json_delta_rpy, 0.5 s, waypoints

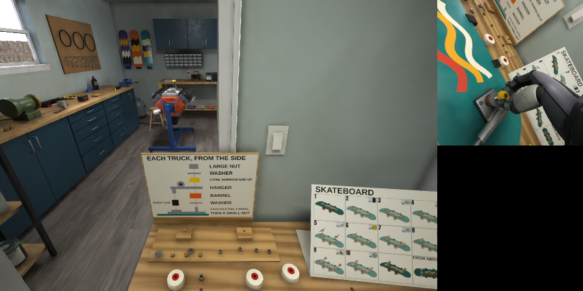R 349 -333 129, 3 -2 -100, 96 27 2, 15, tips 13 25 105, 20 52 105, 5 53 106, -8 36 47. Base. Head 0 25. Camera 141 -3 674, 90 0 -43, 0 -100 0

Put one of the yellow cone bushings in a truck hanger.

{"arm": {"position": {"x": -0.7, "y": -0.1, "z": -15.2}, "grip": 0.00, "thumb": {"thumb_x": 0.7, "thumb_y": 8.3, "thumb_z": -2.1}, "index": {"index_x": -0.8, "index_y": -4.1, "index_z": -1.1}, "middle": {"middle_x": -0.1, "middle_y": -4.1, "middle_z": -1.4}, "ring": {"ring_x": 0.0, "ring_y": 0.0, "ring_z": -0.1}}, "base": {"forward": 0.0, "left": 0.2, "turn_left": 0.0}}
